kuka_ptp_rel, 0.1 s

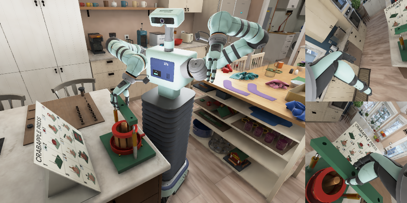R joints 116 16 -88 71 112 -105 131, 512 93 261, 0 0 -100, 94 -33 0, 31, tips 15 13 107, 20 57 108, 2 56 108. L joints 53 135 -18 122 140 -93 79, 311 393 422, 0 0 -100, -91 -42 0, 81, tips 13 10 103, 18 -89 104, 3 -90 105. Torso joints 332. Base. Camera 924 603 644, -68 -54 -49, -63 78 1

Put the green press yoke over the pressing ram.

R: PTP_REL {A1 -0.06, A2 -0.11, A3 -0.09, A4 0.11, A5 -0.09, A6 0.07, A7 0.20}
R: GRIP(15.6)
L: PTP_REL {A1 0.16, A2 0.04, A3 -0.18, A4 0.02, A5 0.00, A6 0.03, A7 -0.07}
